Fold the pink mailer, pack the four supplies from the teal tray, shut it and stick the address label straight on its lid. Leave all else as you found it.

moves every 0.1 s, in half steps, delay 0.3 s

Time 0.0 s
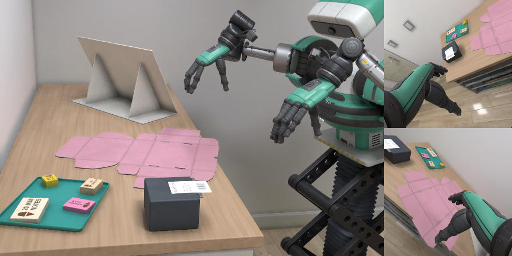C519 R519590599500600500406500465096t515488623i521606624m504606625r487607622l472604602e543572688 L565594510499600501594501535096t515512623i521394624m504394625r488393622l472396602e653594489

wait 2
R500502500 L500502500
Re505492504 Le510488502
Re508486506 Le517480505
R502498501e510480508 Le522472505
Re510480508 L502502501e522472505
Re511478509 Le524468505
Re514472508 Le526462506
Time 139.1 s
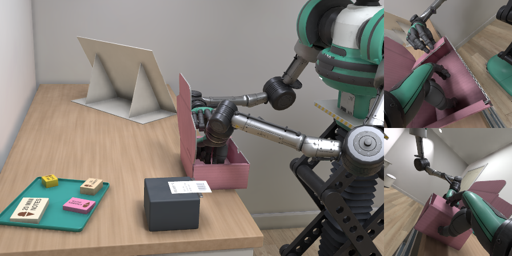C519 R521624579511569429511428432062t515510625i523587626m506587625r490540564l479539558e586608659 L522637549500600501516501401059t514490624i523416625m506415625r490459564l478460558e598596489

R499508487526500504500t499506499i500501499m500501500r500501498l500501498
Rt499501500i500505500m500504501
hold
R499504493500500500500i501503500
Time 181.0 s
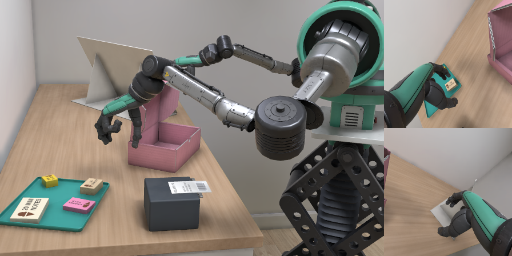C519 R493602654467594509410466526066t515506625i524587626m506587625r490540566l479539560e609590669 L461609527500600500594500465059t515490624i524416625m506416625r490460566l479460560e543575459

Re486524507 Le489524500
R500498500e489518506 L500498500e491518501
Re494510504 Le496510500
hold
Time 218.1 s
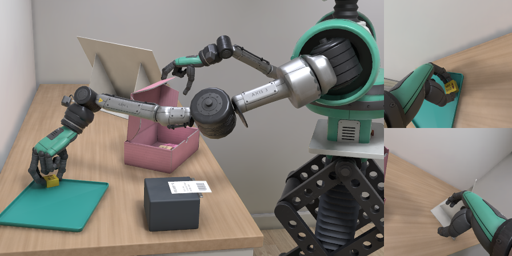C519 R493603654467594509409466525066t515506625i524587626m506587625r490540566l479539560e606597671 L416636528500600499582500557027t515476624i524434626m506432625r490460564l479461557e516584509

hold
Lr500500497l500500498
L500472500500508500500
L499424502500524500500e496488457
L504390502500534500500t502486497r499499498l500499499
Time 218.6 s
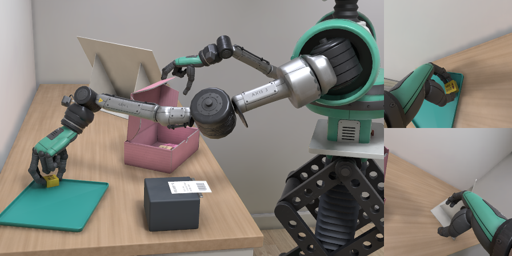C519 R493603654467594509409466525066t515506625i524587626m506587625r490540566l479539560e606597671 L416636528500600499582500557027t515476624i524434625m506433625r491460559l479461554e516584509

L511390500501536498500
L525416502501534498500
L546448504501532498500r500498499l500499499
L576476505501532498500
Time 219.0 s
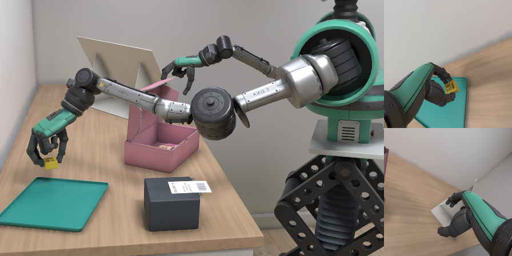C519 R493603654467594509409466525066t515506625i524587626m506587625r490540566l479539560e606598671 L416623528500600499589501546027t515476624i524434626m506433625r490460558l479460552e515582502

L604492506501534498500
L624498508501538498500
L631502508501540498500e565512399
L633502509501540498500
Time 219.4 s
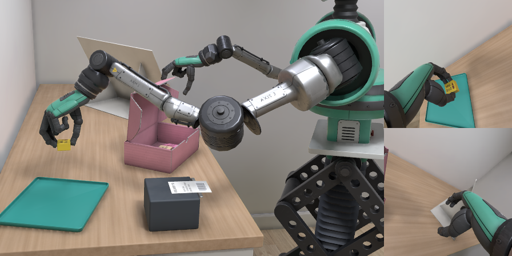C519 R493603654467594509409466525066t515506625i524587626m506587625r490540566l479539560e606598671 L427611529500600499598500521027t515476624i524434626m506433625r490458556l478459551e519584490

L631502508501540498500
L631502508502540496500
L631502508500540496500
L619502516500538496500
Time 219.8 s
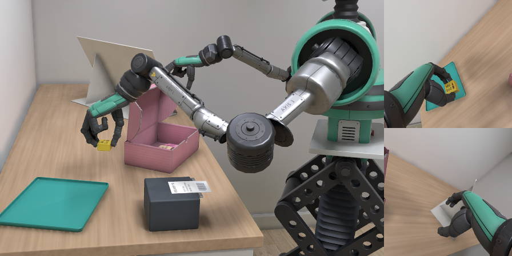C519 R493603654467594509409466525066t515506625i524587626m506587625r490540566l479539560e606597671 L453611531499600499600501494027t515476624i524434626m506433625r490458556l478459551e531587470

L601502528501530498500
L576504551501520498500
L559506578
L546504603
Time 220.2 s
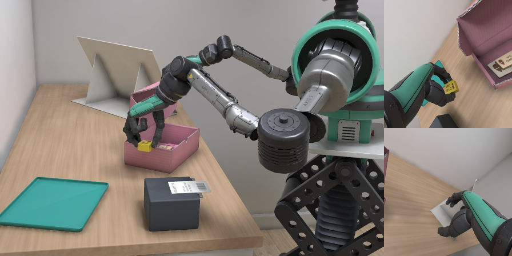C519 R493603654467594509409466525066t515506625i524587626m506587625r490540566l479539560e606597671 L476611532499600499596500470027t515476624i524434626m506433625r490458556l478459551e544580454

L545504618501500498500
L533504615
L514506603
L487510590
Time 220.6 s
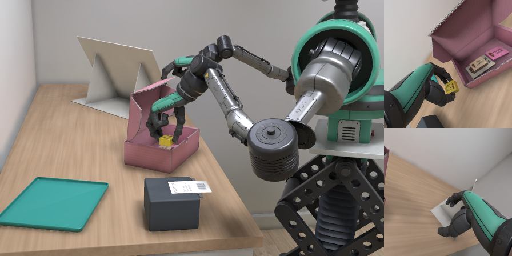C519 R493603654467594509409466525066t515506625i524587626m506587625r490540566l479539560e606597671 L490612549500600499593500462027t515476624i524434626m506433625r490458556l478459551e541587460

L463516580
L457530562
L468550537e496510524
L484556513
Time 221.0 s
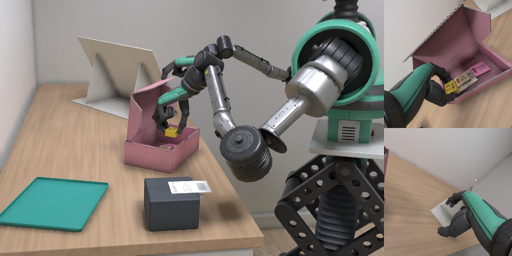C519 R493603654467594509409466525066t515506625i524587626m506587625r490540566l479539560e606597671 L491613570500600499593499462027t515476624i524434626m506433625r490458556l478459551e532597481

L496544500
L499530497
L501526498
L500520500
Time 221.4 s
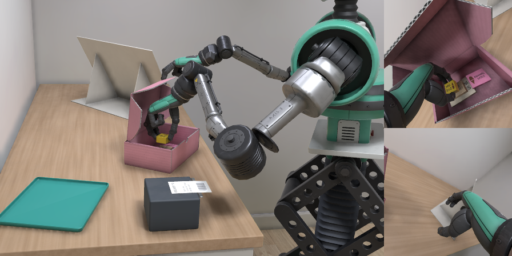C519 R493603654467594509409466525066t515506625i524587626m506587625r490540566l479539560e606598671 L486622577501600499593499462027t515476624i524434626m506433625r490458556l478459551e530600489

L500510500
Lt501493499i500504499m500503499
Lt500499500i500500501m500500501
Lt500501500i500499500m500499500
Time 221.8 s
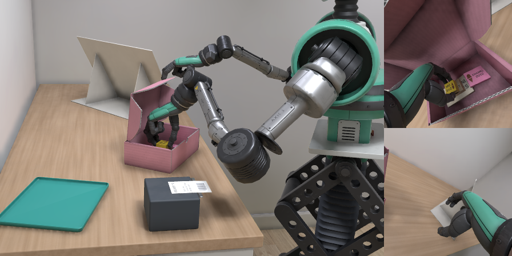C519 R493603654467594509409466525066t515506625i524587626m506587625r490540566l479539560e606598671 L486627577500600500593500462027t515476624i524434626m506433625r490458556l478459551e532601488

Lt500501500i500498500m500498500
Lt500502499i500498499m500497499
Lt500503500i500497500m500497500
Lt500508500i500490500m500492500r500500503l500500502
Lt500506500r500501504l500501503
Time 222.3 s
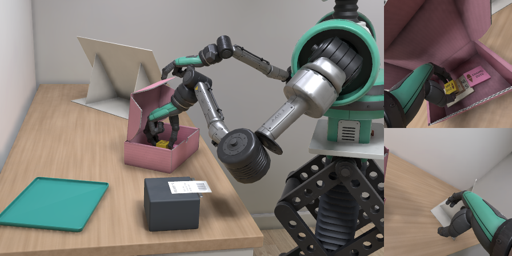C519 R493603654467594509409466525066t515506625i524587626m506587625r490540566l479539560e606598671 L486627577500600500593500462031t515478625i524432626m506431625r490458556l478459551e532601488

Lr500503504l501502506
Lt500501500r500501505
Ll500500503
Lr500500504l500500502
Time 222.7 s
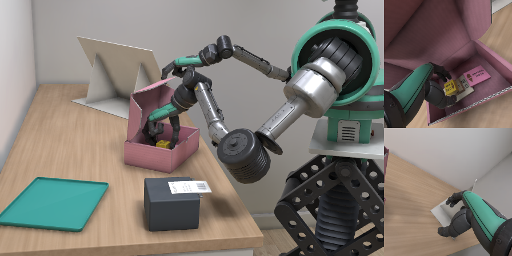C519 R493603654467594509409466525066t515506625i524587626m506587625r490540566l479539560e606598671 L486627577500600500593499462044t515484624i524424626m506425625r490458558l478459553e532601488

Lt500499500m500499501r500500502l500500502
Lr500500502
Lr500500502
hold
hold
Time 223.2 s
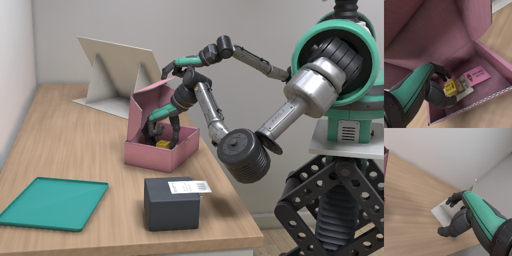C519 R493603654467594509409466525066t515506625i524587626m506587625r490540566l479539560e606598671 L486627577500600500593499462047t515484624i524422626m506422626r490460565l478460559e532601488

L501460498
L504426495
L516424483
L529454466
L539476442
L540488423
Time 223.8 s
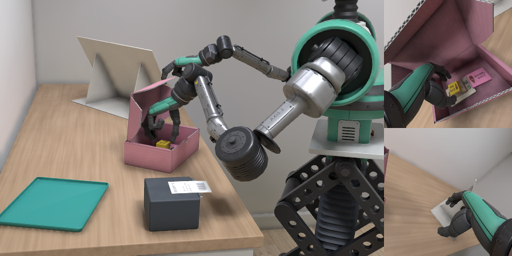C519 R493603654467594509409466525066t515506625i524587626m506587625r490540566l479539560e606598671 L486620576500600500593500462047t515484624i524422626m506422626r490460566l479460559e530600489

L518494408e537466405
L493494402e539450399
L470494395
L459494390
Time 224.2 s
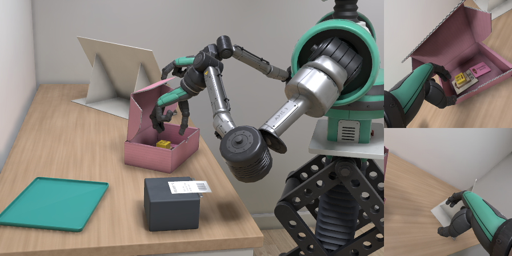C519 R493603654467594509409466525066t515506625i524587626m506587625r490540566l479539560e606598671 L493613566500600500593500462047t515484624i524422626m506422626r490460566l479460559e533597479

L453492394
L447490409502504501500
L429484430502516505500
L412476451503528508500
